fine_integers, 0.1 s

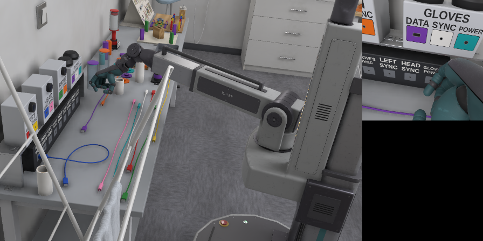R 790 -25 95, -2 50 -87, 100 2 -1, 9, tips 17 28 104, 17 68 105, 6 36 86, -9 32 79, -18 32 70. Base. Camera 61 1417 874, 22 -85 -48, -95 -30 10
79023,-2452,9491,-19055,-19380,-5047,927,1696,2788,10366,1744,6794,10547,610,3635,8632,-900,3185,7854,-1824,3191,7019,0,0,0

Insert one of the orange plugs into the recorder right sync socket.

79906,-7612,9483,-17412,-20739,-4580,926,1688,2814,10401,1710,6840,10528,573,3602,8632,-902,3170,7804,-1837,3211,7113,1,0,-1
